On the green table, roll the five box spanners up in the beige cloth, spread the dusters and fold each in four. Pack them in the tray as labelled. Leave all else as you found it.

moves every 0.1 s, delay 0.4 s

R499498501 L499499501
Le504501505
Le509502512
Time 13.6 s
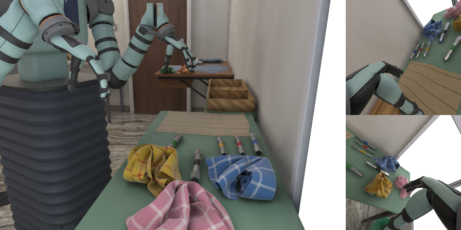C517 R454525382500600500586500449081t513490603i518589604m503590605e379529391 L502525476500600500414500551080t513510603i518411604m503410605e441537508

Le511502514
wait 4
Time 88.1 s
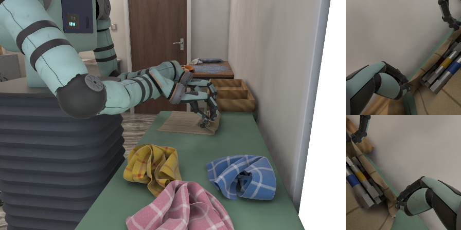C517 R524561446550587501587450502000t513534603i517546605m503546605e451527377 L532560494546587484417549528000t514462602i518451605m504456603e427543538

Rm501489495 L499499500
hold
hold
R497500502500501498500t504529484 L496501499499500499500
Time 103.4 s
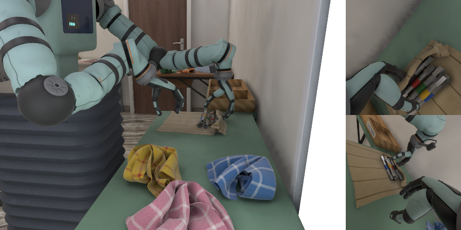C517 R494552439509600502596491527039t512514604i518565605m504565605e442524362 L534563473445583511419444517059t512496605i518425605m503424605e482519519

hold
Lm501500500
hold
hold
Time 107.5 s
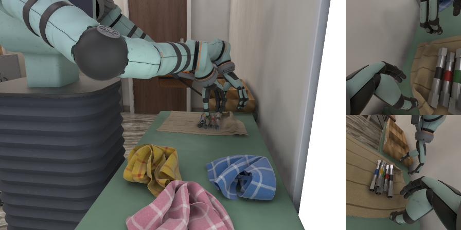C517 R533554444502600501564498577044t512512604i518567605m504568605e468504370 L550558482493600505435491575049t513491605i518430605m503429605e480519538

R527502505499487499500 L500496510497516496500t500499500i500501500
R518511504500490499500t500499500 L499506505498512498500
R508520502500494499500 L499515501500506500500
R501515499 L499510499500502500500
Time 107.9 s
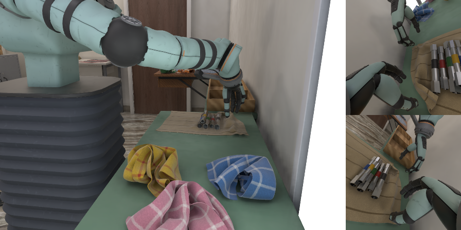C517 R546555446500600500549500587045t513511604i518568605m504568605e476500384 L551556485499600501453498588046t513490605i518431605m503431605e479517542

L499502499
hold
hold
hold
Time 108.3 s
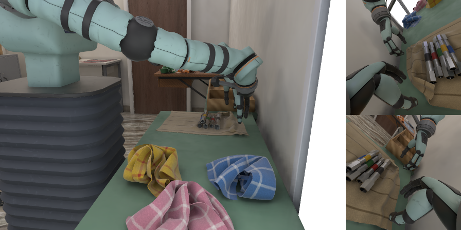C517 R551562447500600501540499592046t513510604i518568605m504569605e479500398 L552561487500600499464501593046t513490605i518431605m503431605e479518541

hold
R497501500 L498502493500499500500
R496504500 L496505486500498500500
R496505499501500500500 L496506484500497500500
R496505498 L496506486500497499500
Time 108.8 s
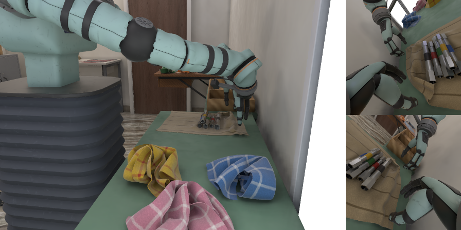C517 R551562447500600500540500592046t513510604i518568605m504569605e478500398 L552561487500600499463501593046t513490605i518431605m503431605e479518541

R497506499 L497507491
R498507500 L498508496
R498507500 L499509499
R498506500 L499508500
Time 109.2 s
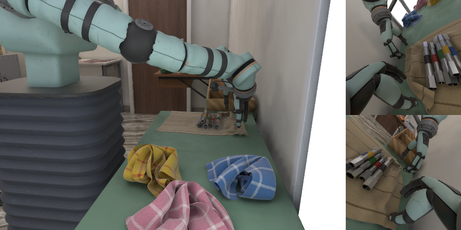C517 R551564447500600501540499592046t513510604i518568605m504569605e478501399 L551564481500600499460501592046t513490605i518431605m503431605e479520538

L498504500
hold
hold
L499499499
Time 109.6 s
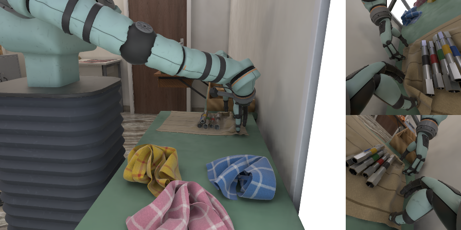C517 R550569447500600501540499592046t513510604i518568605m504569605e478502403 L550568480501600499460501591046t513490605i518431605m503431605e478521536

R498499499
hold
Lt501500500
hold
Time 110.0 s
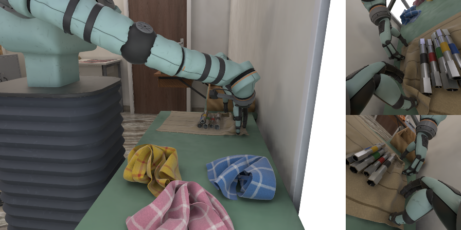C517 R550569447500600501540499592046t513510604i518568605m504569605e478502403 L550569480501600499460501591046t512490605i518431605m503431605e478521536

R498500499 L499500500
hold
R497500499 L499500499
hold
R498501499t500503500i500498500 L499501499t501497500i500502500m500501500
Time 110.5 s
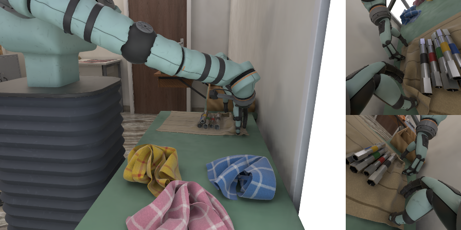C517 R551569447500600501540499592046t513510604i518568605m504569605e478501404 L550569480501600499460501592046t512490604i518431605m503431605e478521536

R498501500t501510500i499494500m500497500 Lt501490499i500506500m500503499
Rt501519497i499488498m500494499 L500501499t502480497i500513499m500507499
R499501501t502530492i499482496m500490498 L500501498t503469492i499519496m500511498
Rt503529490i500482495m500488497 L500501498t503472491i499518495m500512498
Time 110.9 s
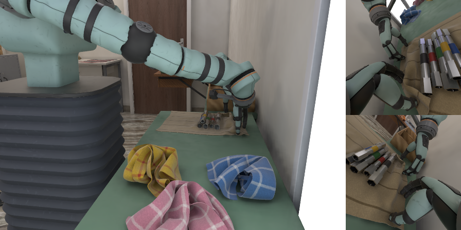C517 R550569447500600501540499592046t513510604i518568605m504569605e478501404 L550569480501600499460501592046t512490604i518432605m503431605e478521536

R499500501t501514496i500490498m500491499 L500500498t501485495i500511497m500509498
Rt500502500i500497500 Lt500497500i500503500
R497499500t499494503i500502501m500500501 L499500499t499506503i500498501m500500501
R497500501t498486505i500507502m500503502 Lt498515505i500493502m500496502
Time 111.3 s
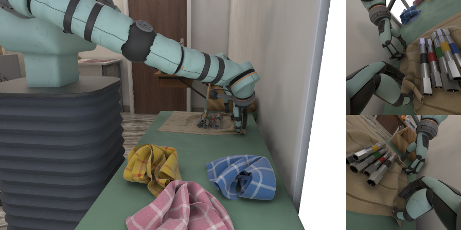C517 R551570448500600501540499592012t514532600i517552603m504561603e478501406 L550570479501600499460501592010t514467600i517448603m503440604e478521535

Rt498483505i500510503m500504503 L500500498t498518505i501491503m500495503
R498501500i501508503m500502503 L500501498m500497502
R498502500t499489502i501506502m500502502 L500502499t499512503m500498502
R498502501t500497501i500502501 L500503499t500503501i500499500m500499500
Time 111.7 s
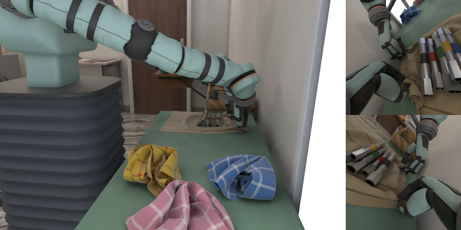C517 R551570448501600501540499592005t514535600i517550603m504555603e478500409 L551570479501600499460501591004t514465600i517450603m503446603e479521535

R498502501t501505500i500498500m499500500 Lt501496499i500503499m500501499
Rt501513497i500493498m500497499 L500503499t501488497i499508498m500504499
Rt503522493i499487496m500494498 L501503499t502479493i499514496m500507498
R497502500t503523491i499486495m500493498 L501502499t504473488i499518493m501509497
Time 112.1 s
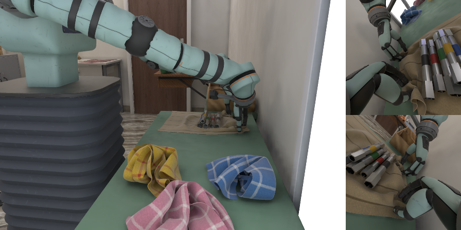C517 R551569449501600501540499592021t512523604i518556605m504556605e479498412 L551569478501600499460502591021t512476604i518442605m503442605e479521534

Rt501514495i500491497 Lt503482492i500512495
Rt501508497i500495498m500498500 L499500499500500500500t502488495i500509497m500503500
Rt500504499i500496499 L499500499t501492497i500507498m500501500
Rt500501500i500498500m500500501 Lt500497499i500504499m500500501
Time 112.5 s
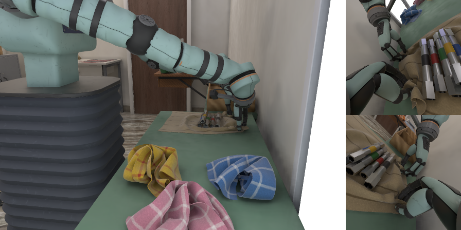C517 R551570449500600501540499592000t514537601i517548603m503551603e479498413 L551570478501600499460501591000t513463600i517451603m504449603e479521533

Rt500498501i500499501 Lt500500501i500503500m500499501
Rt500502500i500497500m500499501 Lt500497499i500505499m500500501
R498500499501501500500t500504499i500496499m500498500 L499500500t500495499m500501500
L499499500500499501500t500496499
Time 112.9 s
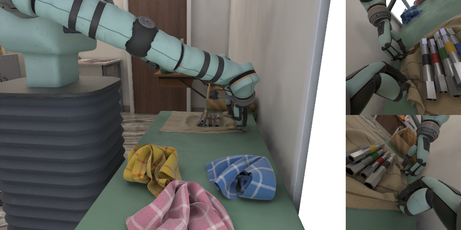C517 R551570449501600501540499592000t514537601i517549603m503551603e478499411 L551570478501600499459502591000t514462601i518451603m504451603e479521533

Rt500502499i500498499m500499500 Lt500497499i499503499
Rt499500500i500499500m500500501 Lt500499500i499503500m500500501
Rt499498501i500501500m500501501 Lt500501500i500502500
Rt499498501 Lt500501501i500501500
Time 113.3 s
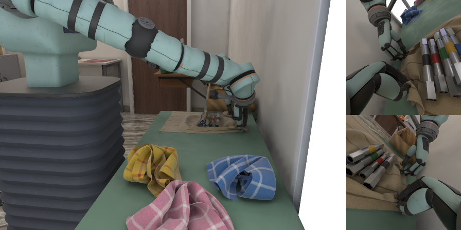C517 R551570450501600502541498591000t514536602i518548604m503550604e478499410 L551570478500600498459502591000t514463602i518451604m504451604e479521533

Rt500503499i500498499m500499500 Lt500495499i500504499m500501500
Rt501513495i499491497m500496499 Lt502485494i499511496m500505498
R497500499t503523488i499484493m500492497 Lt503475486i499518491m500509496
Rt503524486i499483492m500492496 Lt503475485i499519491m500509496
Rt503524486i499482491m501492496
Rt503524486 Lt504476486
Ri497482492 Li499519491
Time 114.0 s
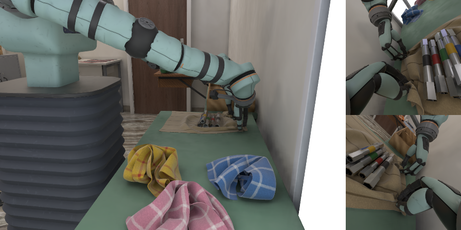C517 R551570450501600502541498591000t514537602i517548604m503548604e478499410 L551570478500600498459502591000t513462602i517452604m504453603e479521533

Lt504476486m501507497
Rm500492496 Li499519491
R497498499t503524486 L499499500t504475486
R496494498 L499495501501501499500
R495491497500499500500i496482491m500491496 L499491502i499520490m500508496
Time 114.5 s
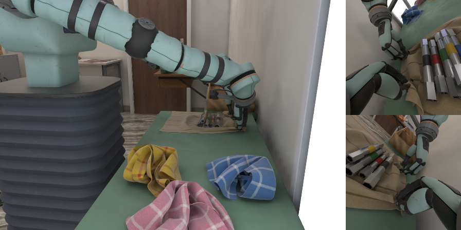C517 R551570450501600502541498591000t514538602i520547604m504548604e478499410 L551570478500600498459502591000t513462602i518453604m504454604e479521533

R494490497t503525486 L499489502t505475485
R494491498500500500500 L498491503
R495491499 L498491503
R495492499i497481490 L499492503
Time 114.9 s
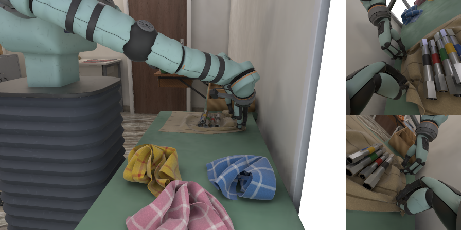C517 R551568449501600502540498592000t514538602i520547604m504547604e478501404 L551568478501600499459501591000t512461602i517452605m504454604e479520534

hold
Rt504525485
Rm501491496
Ri499480490
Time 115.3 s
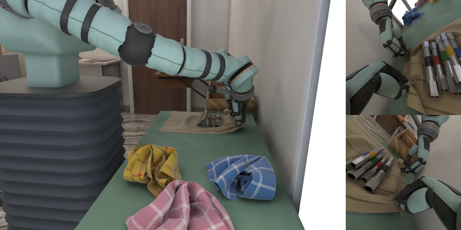C517 R549565449501600501540499591000t513538602i518547605m503547604e477502398 L551565480501600499459501591000t512462602i518453605m504453604e479520536

R498496500500500499500 L499496501499501499500
R497490500500500497500 L499491503499503498500
R496486500499500496500 L499487504499504496500
R495485501499500496500 L499486505499505495500
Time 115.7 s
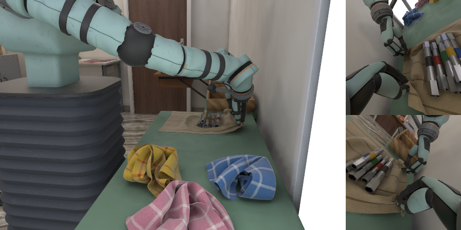C517 R549565449500600501540498591000t513538602i517547605m504547604e477502398 L551565480501600499459501591000t512462602i518453605m504453604e479520536

R494485501500500495500 L498485505499505495500
R490485501500500494500 L492485504499503495500
R486486502499500494500 L487486502499501494500
R485486502499500494500 L485486502499500493500
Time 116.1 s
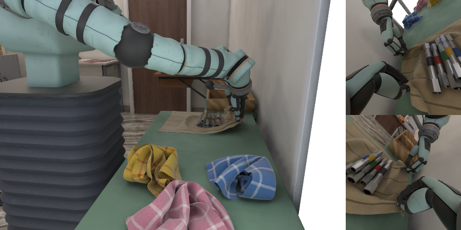C517 R549560449506600500540497591000t513538602i517547605m504547604e477502392 L552560482506600497465505594000t512462602i518453605m504453604e479519539

R485486501500500494500 L485487502499500494500
R486489501499500494500 L487489502499500494500
R487492501499499495500 L488491501499500495500
R487492502500499495500e497499490 L488493501499500495500
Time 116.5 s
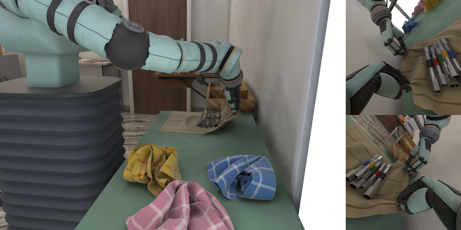C517 R544554450515599499540495591000t513538602i517547605m504547604e474503382 L548555483516599496468509594000t512462602i518453605m504453604e474521546

R488493502500500495500 L488493501499500495500
R489494501499500496500 L489493501499500496500
R491495500499500497500 L491495501500500496500
R492496501500500497500 L492496501500500497500
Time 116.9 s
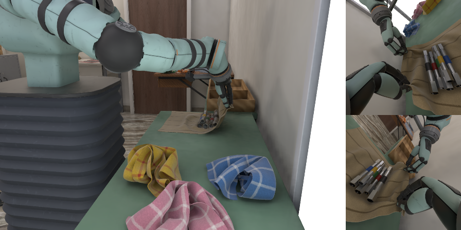C517 R539551451524597498539492592000t513538602i517547605m504547604e472503376 L543551484524597494469513594000t512462602i518453605m504453604e469524550

R493496501500500497500 L493496500499500497500
L496497500
R498498499
hold
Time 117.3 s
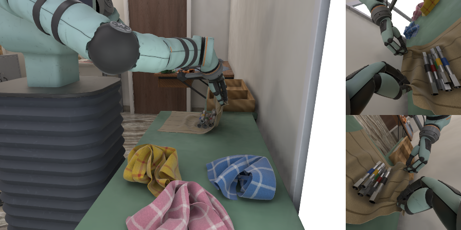C517 R535549451530595497539491592000t513538602i517547605m504547604e470504373 L539549484530595494470516594000t512462602i518453605m504453604e464525553

hold
hold
hold
R491498501500501497500 L492498501501501498500
R484497502500502495500 L486498502501502496500
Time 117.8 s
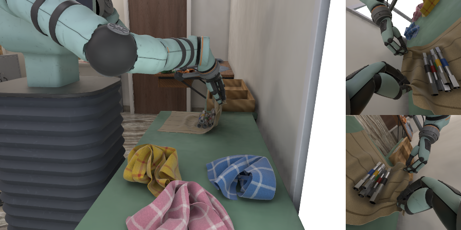C517 R535549451531595497539490592000t513538602i517547605m504547604e470504372 L538549485531595493470517594000t512462602i518453605m504453604e463526553

R481497502500502495500 L484498503500503496500
R481498502500502496500 L484498503500503496500
R484499502499501496500 L486499502500501496500
R487501502499500496500 L488501502500500497500e486507501
R488503501500500497500 L488502501500500497500
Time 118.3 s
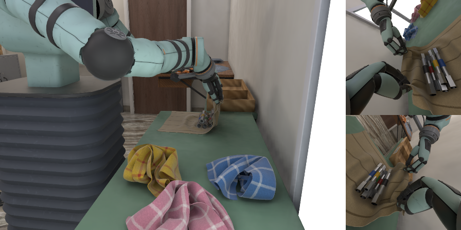C517 R529548452536593496540488591000t513538602i517547605m504547604e466508370 L534549486535593493473517595000t512462602i518453605m504453604e459527556

R488503501500500497500 L488503501500500497500
R489503501499500497500 L488503501499500497500
R490504501499500497500 L489504501499500496500
R490505501500500496500 L490505501499500496500
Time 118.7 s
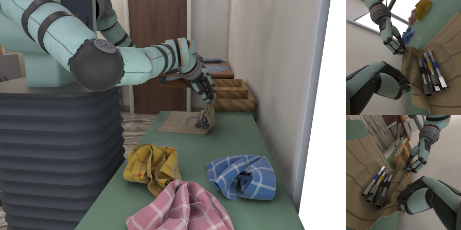C517 R524549453541591495540487591000t513538602i517547605m504547604e462512369 L529549487540592493475519595000t512462602i518453605m504453604e453529557

R491505501500500497500 L491505501500500497500
R494502501500500498500
L498499500
L499499500
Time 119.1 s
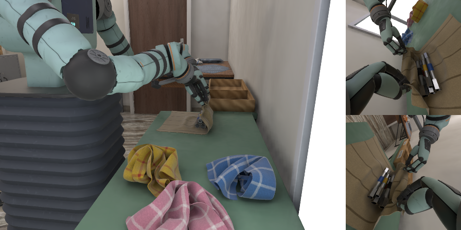C517 R520551453545589494540486591000t513539602i517547605m504547604e458516369 L525551487545589492476521595000t512462602i518453605m504453604e446532558

R500499499
R499499499 L498499500
R494503500499501498500 L495503501500501498500
R489508500499501497500 L491507502499501496500
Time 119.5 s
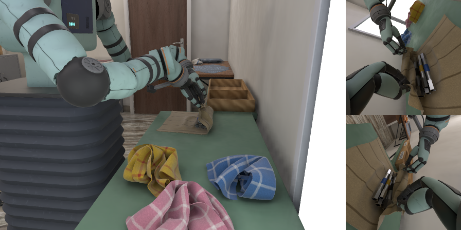C517 R518552454547588495539484591000t513539602i517547605m504547604e457518369 L523553487546588492476521595000t512462602i518453605m504453604e444532559

R487509500500501497500 L489508503499501496500
R488509500500501497500 L490508503500501497500
R490510500500501496500 L491509502500500497500
R492511500500500496500 L492510501500500496500
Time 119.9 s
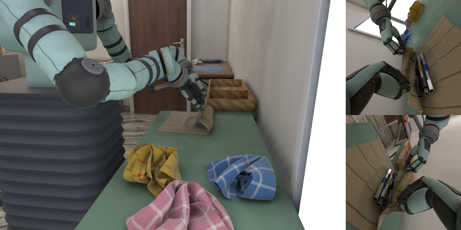C517 R516554454549587493540484590000t513539602i517547605m504547604e454520369 L522555488549587491478523595000t512462602i518453605m504453604e441533559

R493510500500500497500 L493511501500500496500
R493510500499500497500 L493510501499500497500e486504496
R495510500499500497500 L495509501499500497500e489504496
R497509500500500497500 L497509500e494502498
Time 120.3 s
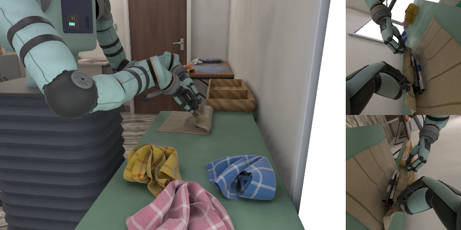C517 R513559454553584493540482590000t513539602i517547605m504547604e448525370 L518559489552585490479524595000t512461602i518453605m504453604e434534560

R498509500500500498500 L499509500500500498500
R499508499499500498500 L499508500500500498500
R499504499 L499504500500500498500
hold
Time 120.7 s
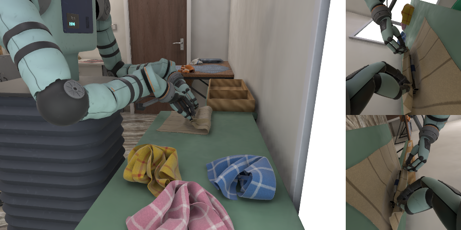C517 R511563454557582492539482590000t513539602i517547605m504547604e444528371 L516563489556582489481526595000t512461602i518453605m504453604e430535558

L499499500
hold
R500499500 L500500500
R502501499501500501500 L501501500500500501500
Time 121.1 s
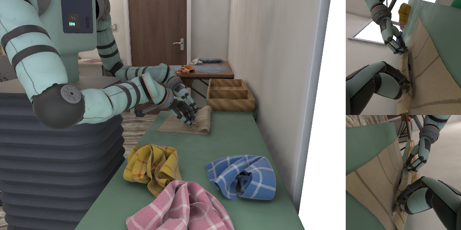C517 R511566454559581492538481591000t513539602i517547605m504547604e443529371 L516566489559580489482527595000t512461602i518453605m504453604e429535558

R503502499 L503502499501500502500
R504503499501501502500 L504503498501499503500
R504503499501501502500 L505503498501499503500
hold
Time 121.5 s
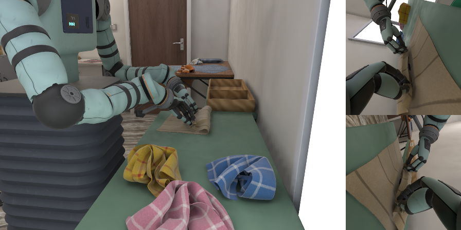C517 R511567454558581492538481590000t513539602i517547605m504547604e444529371 L517567489558581489481527595000t512461602i518453605m504453604e429535558

hold
R501500500 L501502500
hold
L500499500500500500500
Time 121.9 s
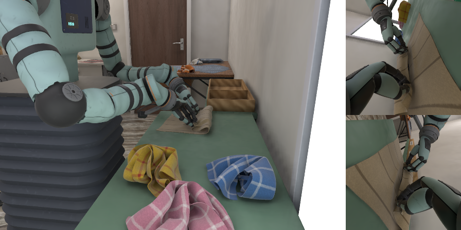C517 R512568454557582493539481590000t513539602i517547605m504547604e445529372 L518568488556582490480525595000t512461602i518453605m504453604e432536557

hold
hold
hold
hold
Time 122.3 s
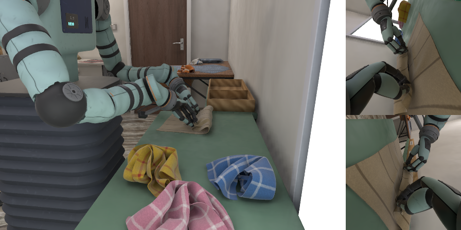C517 R513568454557582493539481590000t513539602i517547605m504547604e445529372 L518568488556582490480525595000t512461602i518453605m504453604e432536557

L500499500
hold
L500499500
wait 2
Rt503518491i499485493m499495497 Lt503483491i499514494m499505498
Rt501500499i500498498m499503500 Lt501500498i499502498m499497500
Rt500486502i501507500m500509501 Lt500514502i499492500m499491501
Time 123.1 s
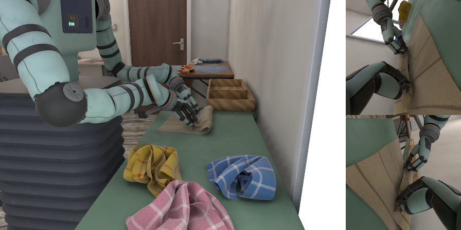C517 R513568454557582493539481590000t513539602i517547605m504547604e445529372 L518567488556582490480525595000t512461602i518453605m504453604e432536557

Rt501483502i501509500m500509501 Lt500517503i499490501m500490502
Rt500484502i501509501m500510502 Lt501516502i499491501m500490502
Rt500493501i500504501m500509502 Lt500507501i500496501m500493502
Rm500507502 Lm500494501
Rm500506501 Li500501500
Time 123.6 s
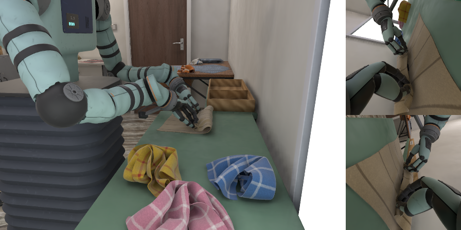C517 R513568454556582493539481590015t513526604i518555605m503553604e445529372 L518568489556582490480525595016t512474604i518445605m503446604e432536557

Rm500505502 Lt500499500
Lm501498501
Lm501499501
hold
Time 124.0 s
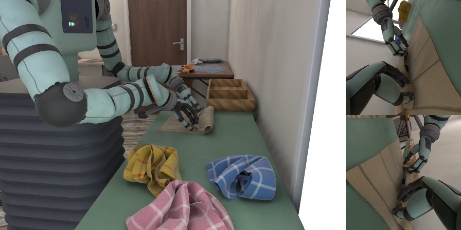C517 R513568454556582493539481590023t513521605i518557605m503557605e445529372 L518567489556582490480525595024t512479605i518443606m503441605e432536557

R499499500m500502501 Lm500500501
R496498500500499501500 L497500501m500501501
R492496499500499502500 L494500503500501501500
R489495499500500502500m500499500 L491499504500501502500
R488495499500500502500m500497499 L490498504t500501500i500499500m499500499
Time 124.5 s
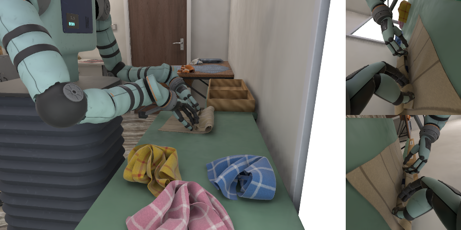C517 R513568454556582493539481590024t513521605i518557605m503558606e444529372 L518568488556582490480525595023t513478605i517443605m504441606e432536557

R489491497501501503500 L491493503499498503500t500502500i500498500
R490487495502503506500 L493487502498495507500t500501500i500499500
R491485494503504507500 L495485502498493508500t500503500i500497500m500497500
R492485493503504507500t500499500i500501500m500501500 L495485501498493508500t500501500i500499500m500499500
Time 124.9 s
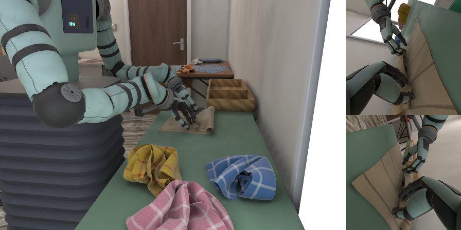C517 R509567454554584493539482590024t513521605i518557605m503559606e443529370 L515568490554583490480525595023t513478605i517443605m504442606e429534560

R492485487504506509500t500498500i500503500m500503500 L498485498498490509500t500505500i500495500m500496500
R492485481504508510500t500499500i500501500m500501500 L502485494497487511500t500501500i500499500m500499500
R492485477504509510500t500495500i500505500m500504500 L503485492497486512500t500506500i500494500m500495500
R492485476504510510500t500499500i500501500m500501500 L503485491498486511500t500501500i500499500m500499500e510510475
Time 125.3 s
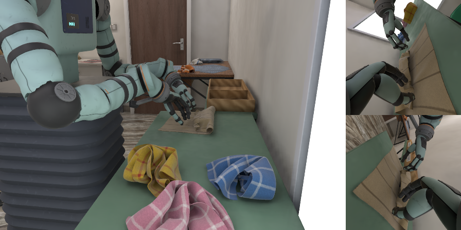C517 R505561451545589494546482587024t513521605i518557606m503557605e443527367 L512562491545589491469525592027t512481605i518441605m503440605e428535559

R492486477504510510500t500494500i500506500m500506500 L504485492498486511500t500506500i500495500m500495500
R493486478504509510500 L504485492498486511500t500505500i500495500m500495500
R495490485502506507500 L502490495499490507500
L501495498
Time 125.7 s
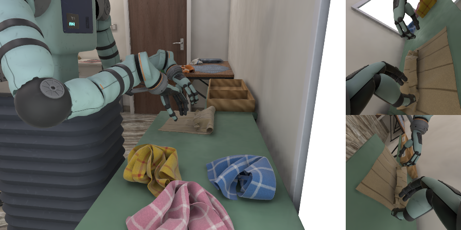C517 R500555441528596495561486578030t513518605i518561606m503561605e440525361 L513556488528596496444520580035t512485605i518436606m503437605e431539550

hold
hold
hold
hold
